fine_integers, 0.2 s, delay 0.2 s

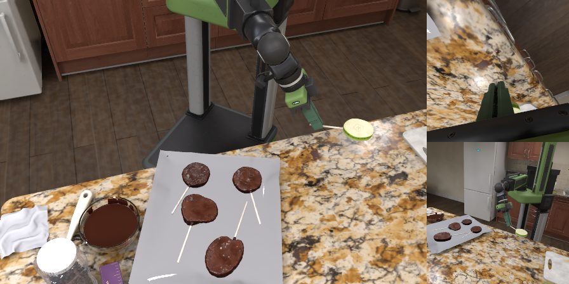R 407 539 92, -18 50 -85, -94 -34 0, 3. Camera 1244 687 867, -60 -33 -73, -48 88 0
40736,53891,9184,-22466,15774,6468,348

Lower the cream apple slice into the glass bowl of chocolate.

41561,53793,9383,-22167,16146,6330,10
